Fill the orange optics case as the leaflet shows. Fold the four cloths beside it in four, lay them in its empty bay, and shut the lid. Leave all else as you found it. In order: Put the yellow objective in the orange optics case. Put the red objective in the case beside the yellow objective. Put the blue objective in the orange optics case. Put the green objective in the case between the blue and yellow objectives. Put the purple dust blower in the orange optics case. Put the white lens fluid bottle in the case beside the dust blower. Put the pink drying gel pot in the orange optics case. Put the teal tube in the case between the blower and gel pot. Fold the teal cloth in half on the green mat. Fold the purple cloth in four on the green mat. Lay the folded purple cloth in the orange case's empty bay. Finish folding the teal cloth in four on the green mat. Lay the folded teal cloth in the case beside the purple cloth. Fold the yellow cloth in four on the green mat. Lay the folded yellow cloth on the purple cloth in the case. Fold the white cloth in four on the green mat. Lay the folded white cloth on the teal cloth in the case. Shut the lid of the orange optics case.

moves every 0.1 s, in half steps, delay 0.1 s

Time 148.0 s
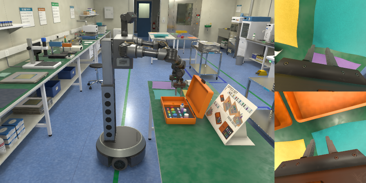C521 R603690711499600500400499501036e571587671 L602690764499600500400499501035e572590808

R504530500 L504530498
R500518500 L501518497
R500510500 L500510500
L498506501
R498508501
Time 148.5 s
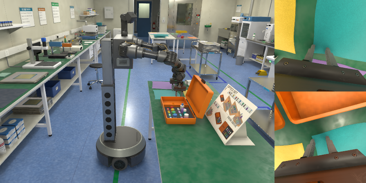C521 R604697711500600500400500501036e571592673 L603697763500600500400500501035e571595804

hold
L500508500
hold
hold
R496506500500500500495 L498506501500500500496
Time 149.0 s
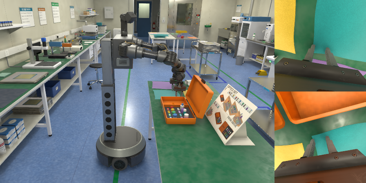C521 R604697711500600500400500501036e571592674 L603697763500600500400500501035e571596804

R494504501500500500490 L496504502500500500490
R494504501 L494504501501500502490
R496504500500500500496 L494502501500500500490
R494504501 L494504501
R493504499501500502495 L494504501500500500497
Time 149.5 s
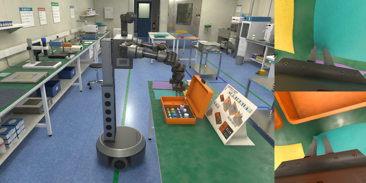C521 R603697712501600499400501501023e571592673 L602697762500600500400500501020e571595805

R491504500 L492504502
R491504500500500500495 L492504502501500502496
R491504500 L490504502
R490504498501500502495 L492504502500500500496
R488504499 L492504502
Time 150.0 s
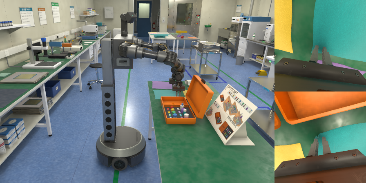C521 R602697712501600500400501500012e571592672 L601697763500600500400500501010e571595806

R488504499501500502496 L492504502501500502497
L489504501
R491504500
L494504501
R493504499499500503497
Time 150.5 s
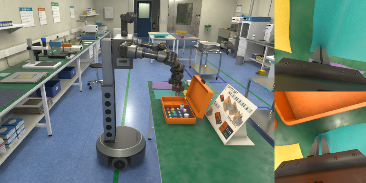C521 R600697712501600500400501500010e571592671 L600697763500600500400500501004e571595806

hold
R495504498498500501495 L496504500500500500495
hold
L494504501
R496504500501502502500 L496504502
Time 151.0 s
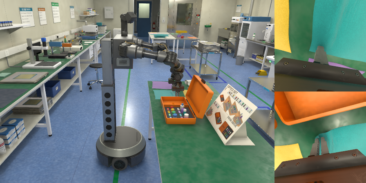C521 R600697712501600500400501500007e571592671 L599697763501600500400501501000e571595807

hold
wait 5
L498500501
L501494502501500502510
L505488502501500502508
L513484505500500500522
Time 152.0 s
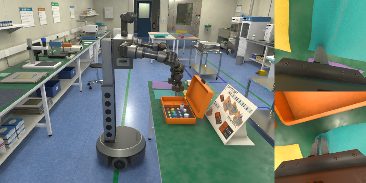C521 R600697712501600500400501501007e571592671 L599696763500600500400500501006e571595807

L521488508
L527496512500500500525
L527502510
L519508509
L511512504
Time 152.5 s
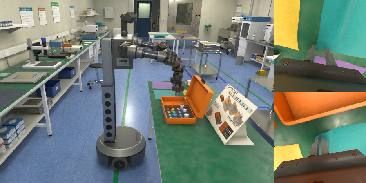C521 R600697712501600500400501501007e571592671 L605695765500600500400500501031e571594806

L503512501
L500510500
L500506500
L500504500
hold
hold
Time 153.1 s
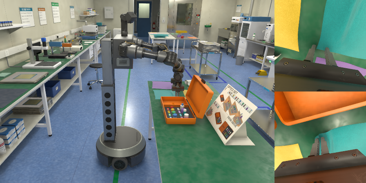C521 R600697712501600500400501501007e571592671 L606697765500600500400500501031e571596804

L498504501500500500496
L498502501500500500491
L497502499
L496504500500500500489
hold
L496502502500500500495
hold
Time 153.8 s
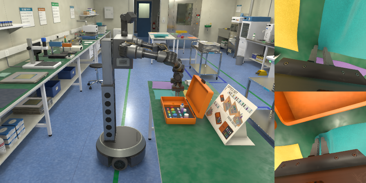C521 R600697712501600500400501501007e571592671 L605697765500600500400500501019e571595805

L496504500500498500495
L496504500
L496502500500500500497
hold
L498504501
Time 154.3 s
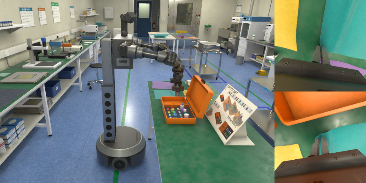C521 R600697712501600500400501501007e571592671 L604697765500600500400500501003e571595806

hold
L498502501500500500495
hold
hold
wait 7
R496500500 L496498502
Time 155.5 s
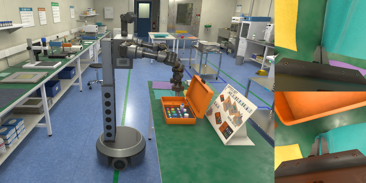C521 R600697712501600500400501501007e571592671 L604697765500600500400500501001e571595806

R495496498 L496492500
R493486499 L494482501
R493476499 L490472502
R491468500 L487466501
R487468500e499472489 L485464500
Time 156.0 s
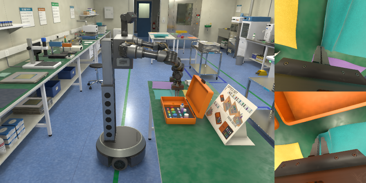C521 R599693711500600500400500501007e571590669 L603693766500600500400500501001e572593809

R484472499 L478468501
R481474498 L474470501
R478478499 L471474500
R477478497 L470476501
R477480497 L468476502
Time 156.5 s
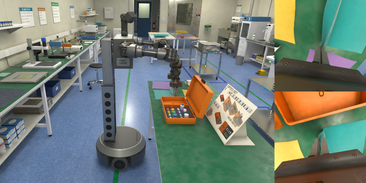C521 R594686711500600500400500501007e570584666 L596684766501600500400501501001e573586814

R475480498 L467478500
R475482498 L470478501
R479482498 L474480501
R486488498 L480486500
R490492498 L487492501
